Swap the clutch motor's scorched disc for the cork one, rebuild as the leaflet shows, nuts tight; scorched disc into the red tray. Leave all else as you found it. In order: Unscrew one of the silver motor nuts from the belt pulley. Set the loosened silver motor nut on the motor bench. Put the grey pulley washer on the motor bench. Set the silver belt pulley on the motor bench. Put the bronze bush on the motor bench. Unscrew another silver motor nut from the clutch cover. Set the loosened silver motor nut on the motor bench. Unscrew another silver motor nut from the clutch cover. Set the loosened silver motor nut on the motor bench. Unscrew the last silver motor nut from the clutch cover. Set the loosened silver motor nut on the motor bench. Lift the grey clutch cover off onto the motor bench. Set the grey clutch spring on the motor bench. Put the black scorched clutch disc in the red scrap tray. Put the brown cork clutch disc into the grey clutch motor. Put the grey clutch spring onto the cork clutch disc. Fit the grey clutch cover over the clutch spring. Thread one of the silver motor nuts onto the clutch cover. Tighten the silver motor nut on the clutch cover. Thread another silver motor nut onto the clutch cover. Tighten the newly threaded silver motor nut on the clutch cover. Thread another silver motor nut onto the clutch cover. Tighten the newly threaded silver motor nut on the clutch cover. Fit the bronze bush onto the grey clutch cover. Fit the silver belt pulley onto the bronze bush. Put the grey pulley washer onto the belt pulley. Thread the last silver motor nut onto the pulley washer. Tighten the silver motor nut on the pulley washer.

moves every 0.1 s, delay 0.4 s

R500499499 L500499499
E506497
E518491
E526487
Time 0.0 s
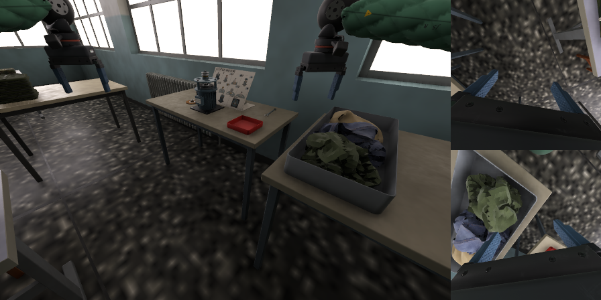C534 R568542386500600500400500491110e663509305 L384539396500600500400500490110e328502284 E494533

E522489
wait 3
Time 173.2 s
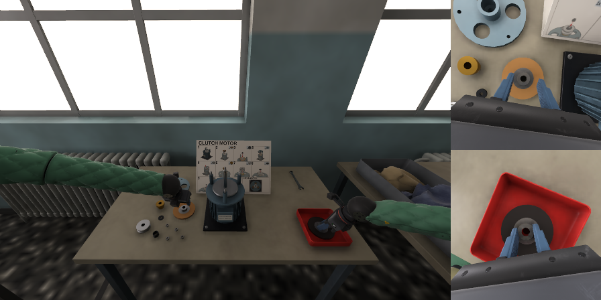C531 R605673371475591534581500559030e688563264 L446664398506591542599500486048e342553328 E500530

L499518500
L499511499
R499497499 L499505499500500500460
R499486499 L499500499500500500460
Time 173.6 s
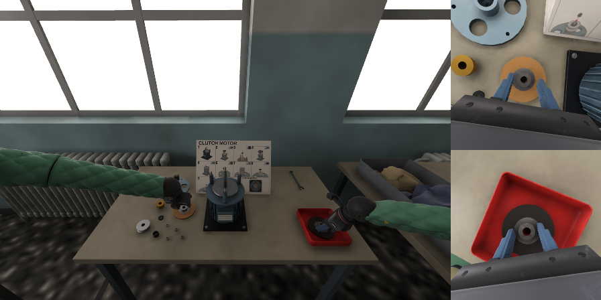C531 R605673371475591534581500559046e688563264 L446669398506591542599500486048e343555329 E500530

R499471500 L499499499500500500460
R499455499498499498500 L499498499500500500490
R498442499496497496500 L499498499500500500490
R498437499495496495500e501487502 L499499499500500500490
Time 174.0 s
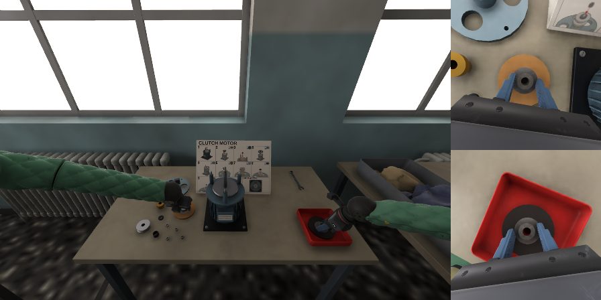C531 R605672371475591534581500559047e688563264 L446674398506591542599500485033e344559330 E500530

R496436499494495495500
R495437499493495495500
R493436499493495494500e495483517
R490437499493495494500 Le503501504
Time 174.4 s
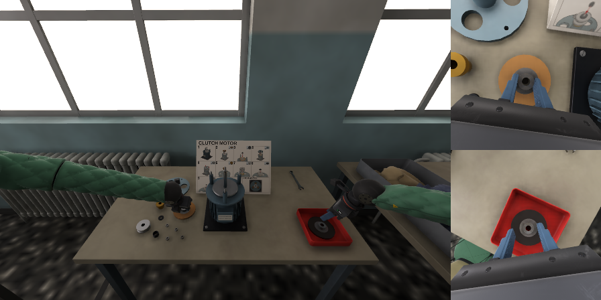C531 R605651371478593530579500561047e689561259 L446674398506591542599500485032e344559330 E500530

R486434499493495494500
R477438499493495494500
R469446498493495494500
R462452497493496493500
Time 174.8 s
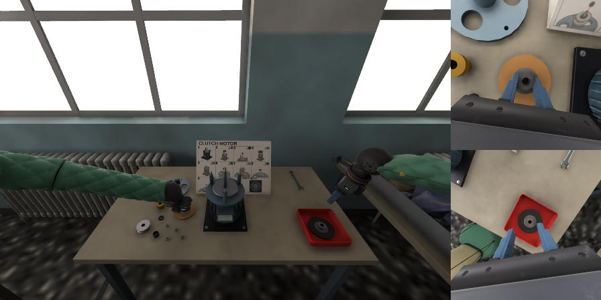C531 R603625371483597520575500566047e689555260 L446674398506591542599500485032e344559330 E500530

R459456497494496493500
R464464498494495494500e477471543
R475475498494495494500
R487487498
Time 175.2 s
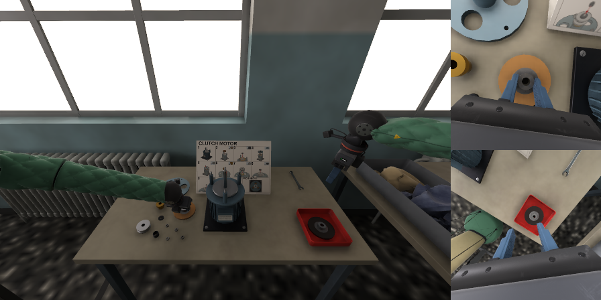C531 R593600371491599509570500572047e685545271 L446674398506591542599500485032e344559330 E500530

R496495498
R500498498
hold
hold
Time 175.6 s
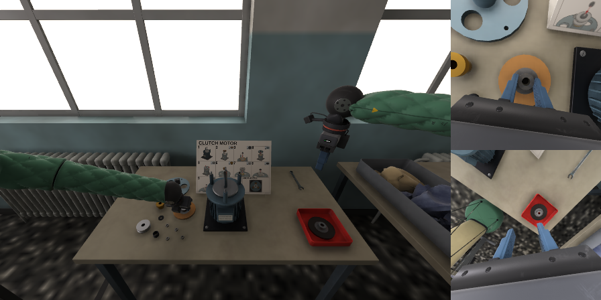C531 R580587370500600500565500576047e677534287 L446674398506591542599500485032e344558330 E500530

hold
hold
R498499499 L498499499
hold
R499499498
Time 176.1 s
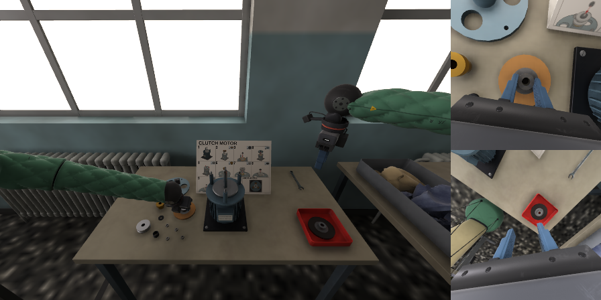C531 R580587370500600500565500576047e676533288 L446674398506591542599500485032e344558330 E500530

hold
hold
R499498499 L499485499
L499469499
L500457499e497478496
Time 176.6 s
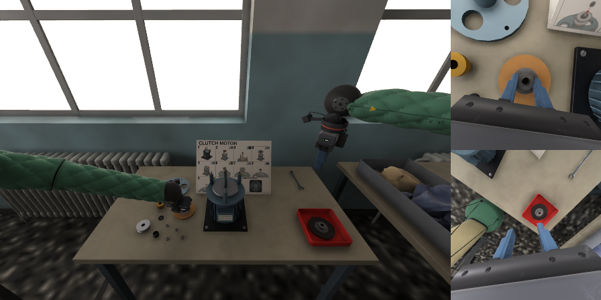C531 R580587370500600500565500576047e676533288 L446674398506591542599500485032e344558330 E500530

L500450499e497474495
L501448499500501500500e498473495
L502448499e497474494
L503449499e499476495
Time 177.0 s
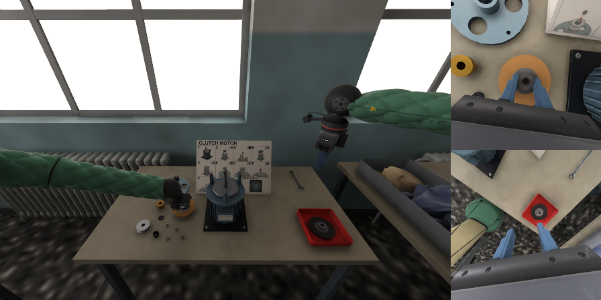C531 R580587370500600500565500576047e676533288 L446668398506591541599500486032e343555328 E500530

L505450499e502477497
L507450499500501500500e502476497
L510449498e503477498
L512451498e506480501
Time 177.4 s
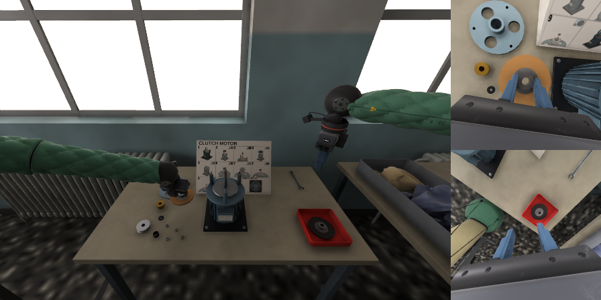C531 R580587370500600500565500576047e676533288 L446649398506591542599500485032e340543324 E500530

L516453498e511479505
L523455497500501500500e516478509
L530460496e521479514
L537470496e527482520
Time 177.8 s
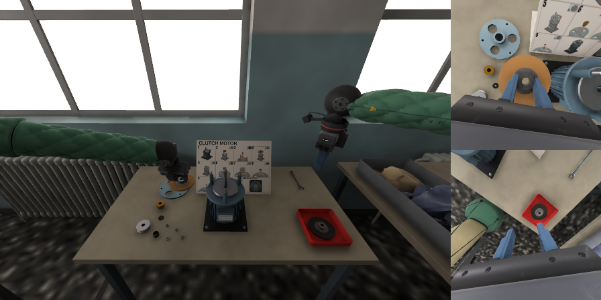C531 R580587370500600500565500576047e676533288 L450624397507591541599500483032e339532321 E500530

L542479495e533486525
L545485495501501500500e537489527
L547489495e540491528
L547490494500501499500e541493527
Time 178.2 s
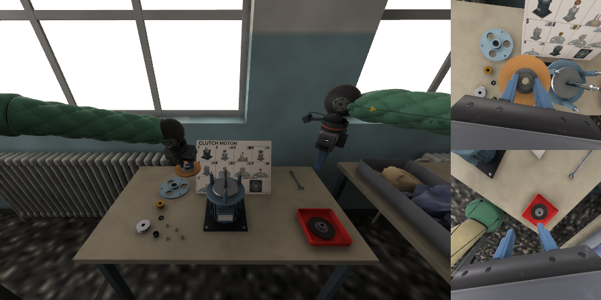C531 R580587370500600500565500576047e676533288 L460606397507591541598500483032e345522323 E500530

L546493493e542495526
L538499494e537500523
L527506496e528505518
L513505497
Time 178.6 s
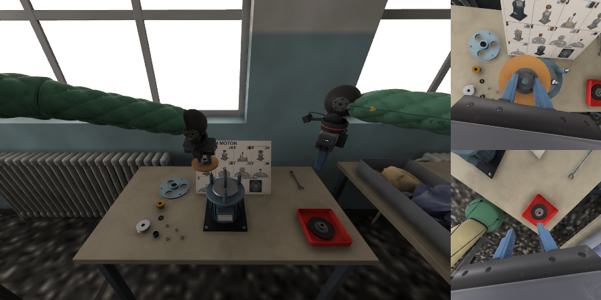C531 R580587370500600500565500576047e676533288 L480599395507591542598501482032e360515334 E500530

hold
hold
hold
L500500500
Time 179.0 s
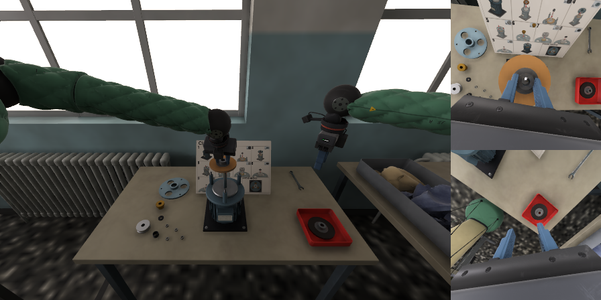C531 R579587370500600500565500576047e675533288 L496599393508591541598500481032e374513342 E500530

L500502501
L500505501
L499508500
L498512499
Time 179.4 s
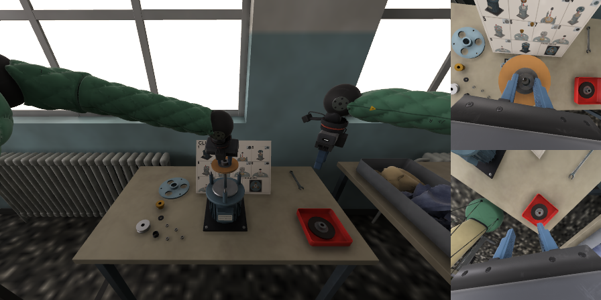C531 R579587370500600500565500576047e676533288 L497599392508591541598500481032e375513342 E500530

L498515498
L499521498
L499528499e509519511
L499531499e509520511
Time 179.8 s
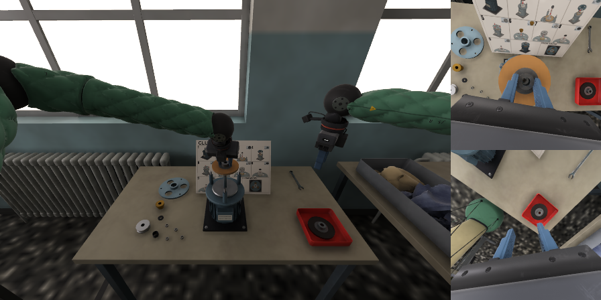C531 R579587370500600500565500576047e676533288 L498603393508591541598500481032e375515343 E500530

L499532499e507520510
L499529499
L499526498
L499519498
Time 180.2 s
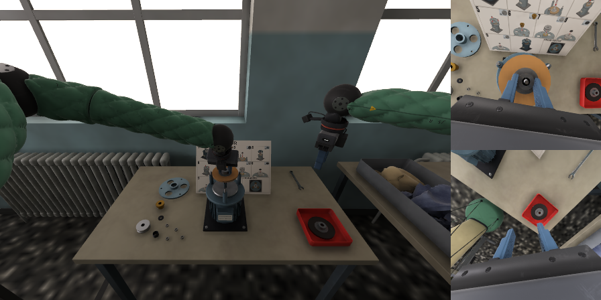C531 R579587370500600500565500576047e676533288 L498611393508591541598500481032e377520346 E500530

L499510498
L499503498
L499500499
hold
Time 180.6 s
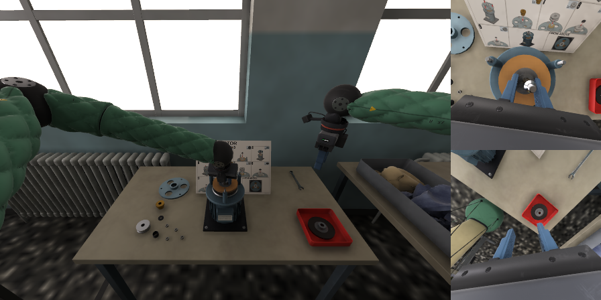C531 R579587370500600500565500576047e676533288 L497626393508591541598500481032e378528349 E500530

hold
L499500499500501500516
hold
hold
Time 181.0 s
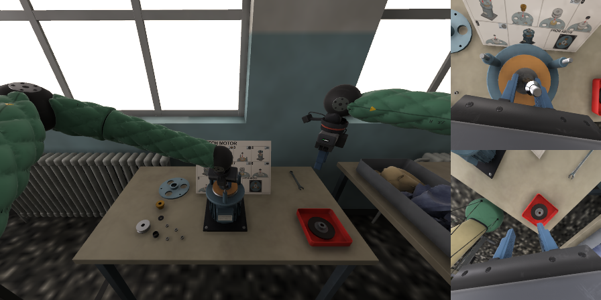C531 R579587370500600500565500576047e676533288 L498630393508591541598500481032e379530350 E500530

hold
L499498499
L499487499
L499474499
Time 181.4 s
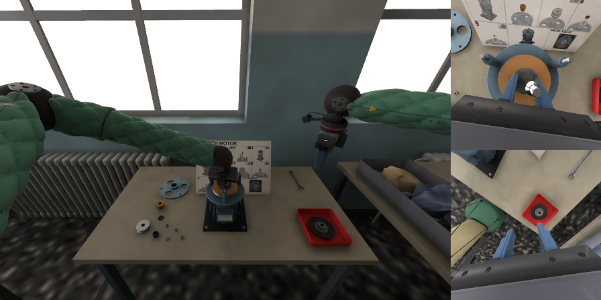C531 R579587370500600500565500576047e676533289 L497630393508591541598500481042e378530350 E500530

L499465498
L499462498e502482495
L499461499e501479494
L498461499500498500500
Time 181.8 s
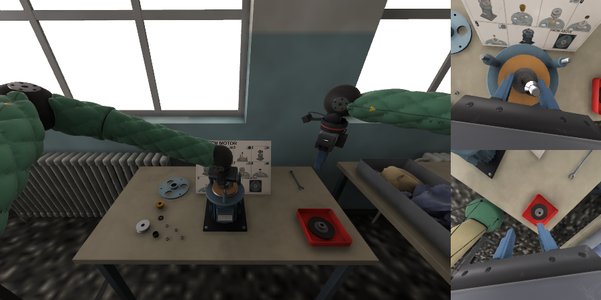C531 R579587370500600500565500576047e676533288 L498628393508591541598500481048e378529349 E500530

L494464497498489500500
L486468495496479500490
L470481488494471500500e496488493
L454495482494465500500e486495490
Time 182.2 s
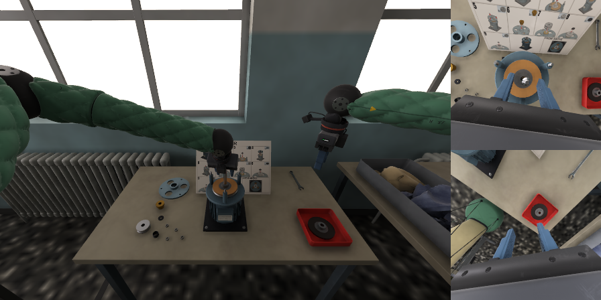C531 R579587370500600500565500576047e676533288 L498615393508591541598500481048e376519346 E500530

L444506477494463499500e476504487
L442511476493463497500e470510485
L441515477494463497500e466514483
L441519476494462496500e463517480
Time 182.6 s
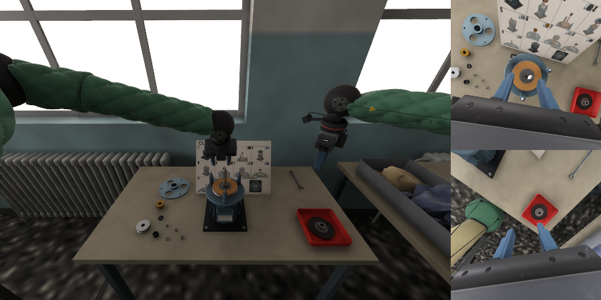C531 R579587370500600500565500576047e675533288 L491600391497593537600500509048e374512342 E500530

L443523477495462495500e462521478
L445527477496462495500e461525476
L447532479496462495500e461528474
L452536481497464494500e463531473
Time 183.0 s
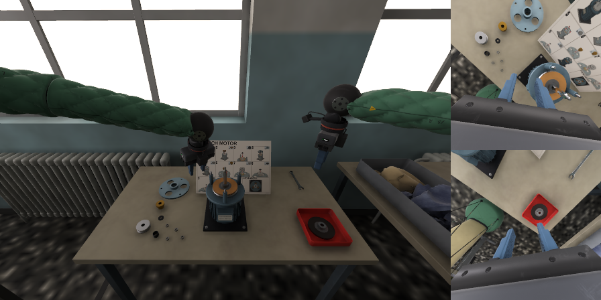C531 R579587370500600500565500576047e676533289 L467604381484596523579499561038e360514333 E500530

L457543482499463493500e466533473
L463548484500463493500e473535477
L470553487500463494500e478535482
L476557490501463494500e483534486
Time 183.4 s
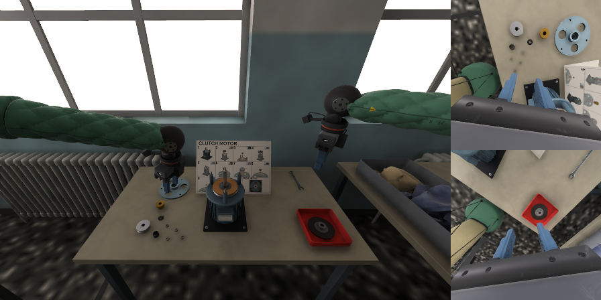C531 R580587370500600500565500576047e676533288 L443617372483598506533500595038e341524321 E500530

L484559494503465494500e492534494
L491558496503470495500
L496546497502482497500e500536503
Re497500506 L499532499e502529505
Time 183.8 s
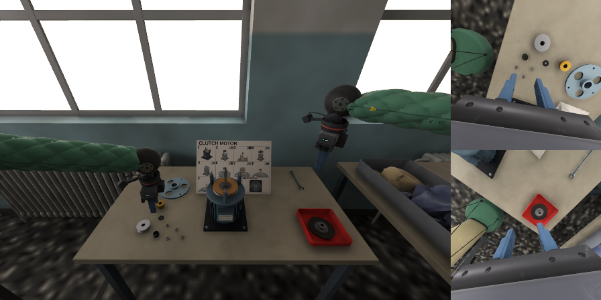C531 R580587370500600500565500576047e677533289 L428635366491600499483500599038e328538309 E500530

L500516498
L501504499
hold
hold
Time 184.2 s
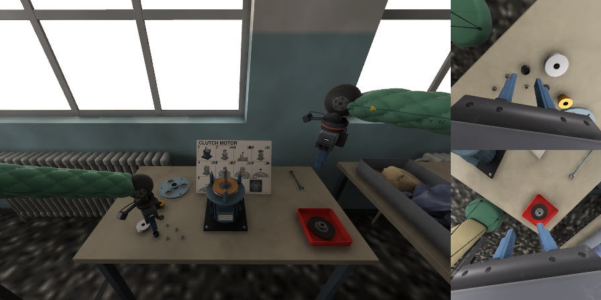C531 R580586370500600500565500576047e677533289 L422662364500600499438500578038e324552306 E500530

hold
hold
hold
L501498499
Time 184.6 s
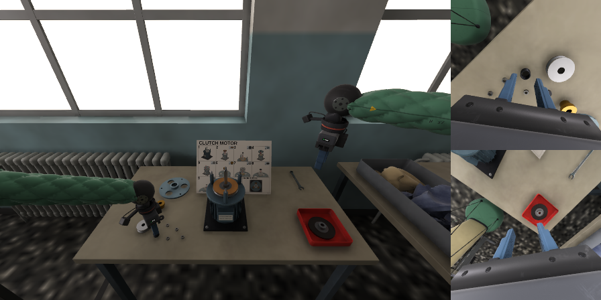C531 R580587370500600500565500576047e677533289 L422667364500600500438500578038e324556306 E500530

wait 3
L500507499
L500515499
L500517499
L500514499
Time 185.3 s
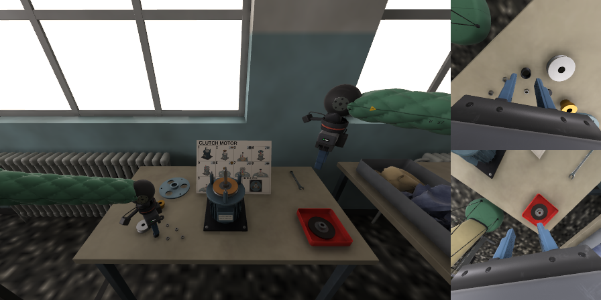C531 R580587370500600500565500576047e677533289 L422667364500600500438500578038e324556307 E500530

L500509498
L500504499500499500462
hold
hold
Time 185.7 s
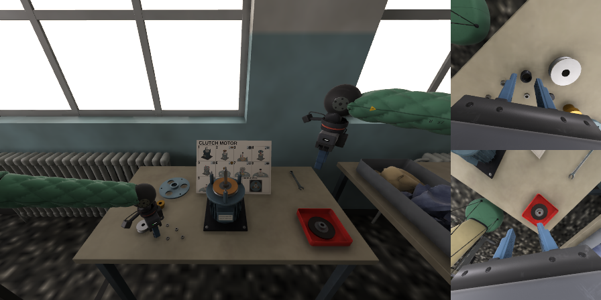C531 R580587370500600500565500576047e677533289 L422672364500600500438500578038e325559308 E500530

hold
hold
hold
L499484499
